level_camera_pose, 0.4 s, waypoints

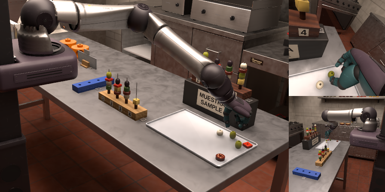R 344 594 1119, -1 98 21, 100 1 2, 17, tips 15 24 125, 15 70 125, 6 43 74, -10 40 66, -21 39 60. Base. Camera 657, 2 41 91, 100 -5 0
R586649530499598521600501502017t500500500i500500500m500500500r500500500l500500500 B500500500

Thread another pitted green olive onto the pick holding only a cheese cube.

R586656530500598521600500502017l501500500
